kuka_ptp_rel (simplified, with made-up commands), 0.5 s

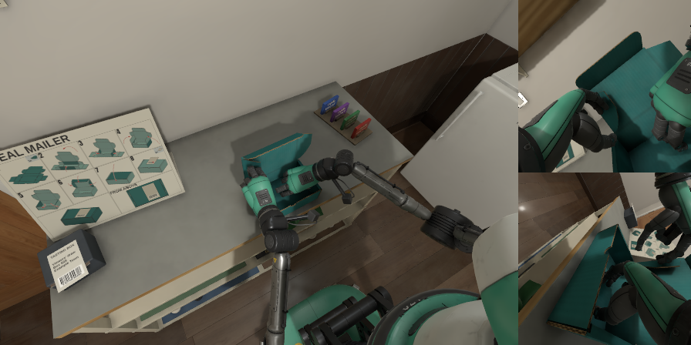R joints 35 21 -33 98 51 -66 -61, 541 -26 820, 43 3 -90, 4 100 5, 47, tips 15 16 124, 24 77 125, 6 78 125, -10 40 66, -21 39 59. L joints 12 15 -24 122 -18 -48 31, 558 95 921, 65 -7 -76, -75 8 -65, 48, tips 15 -16 124, 24 -80 125, 6 -78 125, -10 -40 66, -22 -39 60. Torso joints 232. Base. Camera 222 260 1578, 47 -25 -85, -46 -89 0

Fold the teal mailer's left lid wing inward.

R: PTP_REL {A1 3.64, A2 0.67, A3 1.62, A4 4.08, A5 2.92, A6 -8.30, A7 5.53}
R: GRIP(50.1)
R: SET_index({index_x 0.3, index_y 1.3, index_z 0.4})
L: PTP_REL {A1 5.29, A2 24.09, A3 4.51, A4 1.51, A5 44.11, A6 2.68, A7 -13.80}
L: GRIP(47.8)
L: SET_index({index_x -0.7, index_y 2.2, index_z 0.7})
